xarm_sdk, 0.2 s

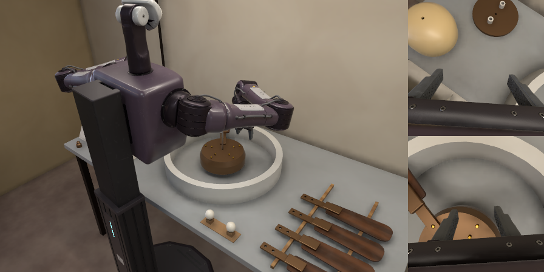R 549 -32 141, 30 13 -94, 14 -99 -9, 60. L 362 434 235, 44 31 -84, 59 -81 1, 110. Base. Camera -466 -842 944, 58 62 -53, 72 -70 -4
right.set_servo_cartesian([548.8, -32.0, 140.8, -174.7, -18.5, 6.4])
right.set_gripper_position(466)
left.set_servo_cartesian([362.2, 433.8, 235.1, 179.3, -32.6, 36.3])
left.set_gripper_position(850)
base.move(0.0, 0.0, 0.0)

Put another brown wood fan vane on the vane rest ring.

right.set_servo_cartesian([541.0, -89.5, 135.8, -176.0, -15.5, -6.0])
left.set_servo_cartesian([362.1, 434.1, 234.9, 179.4, -32.7, 36.3])
base.move(0.0, 0.1, 0.0)
